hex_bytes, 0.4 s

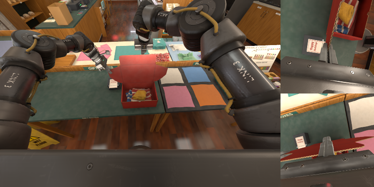R 18 378 622, -3 90 44, 100 0 7, 0. L -238 509 576, 42 91 3, 7 0 -100, 3. Base. Head 0 54. Camera 1563, 0 81 58, 100 0 0

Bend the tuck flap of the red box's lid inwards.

78E8037CC800800800FFF800800800800800800F86800800800800800
